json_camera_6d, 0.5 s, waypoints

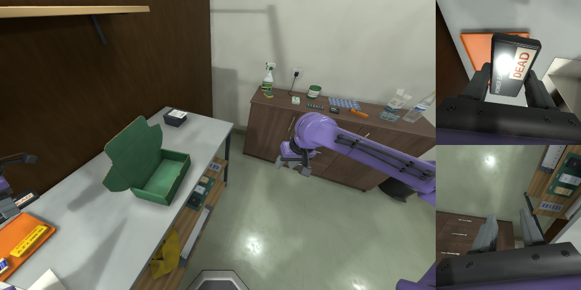R 255 75 554, 0 56 83, -100 0 0, 39. L -653 192 452, -17 87 47, 85 37 -37, 58. Base. Head 0 44. Camera 621, 0 -72 -69
{"right": {"position": [0.255, 0.075, 0.554], "rotation": [-0.003, 0.829, -0.560, -1.000, -0.001, 0.003], "gripper": 0.039}, "left": {"position": [-0.653, 0.192, 0.452], "rotation": [0.492, -0.342, 0.801, 0.854, 0.368, -0.368], "gripper": 0.058}, "base": [0.000, 0.000, 0.000], "head": [0.002, 0.767]}

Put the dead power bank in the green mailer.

{"right": {"position": [0.255, 0.075, 0.554], "rotation": [-0.003, 0.829, -0.559, -1.000, -0.002, 0.002], "gripper": 0.039}, "left": {"position": [-0.502, 0.064, 0.412], "rotation": [0.673, -0.240, 0.700, 0.705, 0.495, -0.508], "gripper": 0.046}, "base": [0.000, 0.000, 0.000], "head": [0.002, 0.767]}
